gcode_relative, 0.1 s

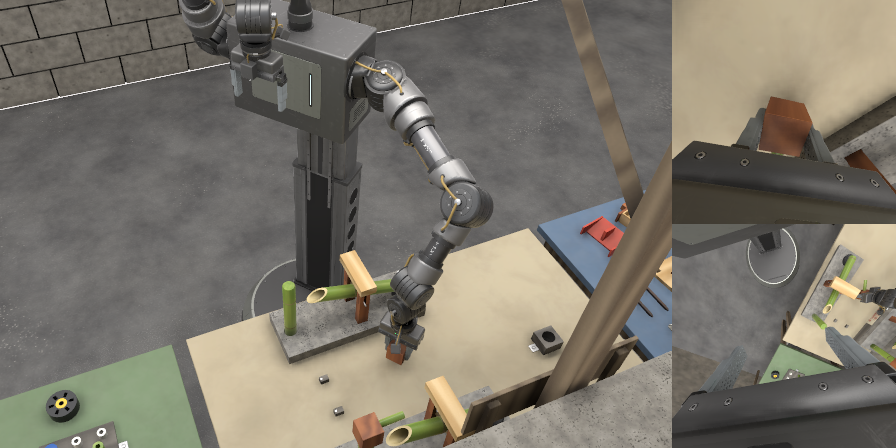R 315 43 654, 0 0 -100, 0 100 0, 110. L 414 506 56, 0 0 -100, -4 -100 0, 47. Base. Camera 1353 770 1551, -62 -31 -72, -47 88 3

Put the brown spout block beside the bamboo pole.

T2 G91 G1 X10.6 Y-14.3 Z19.2 A0.0 B0.0 C-2.1 S33.6
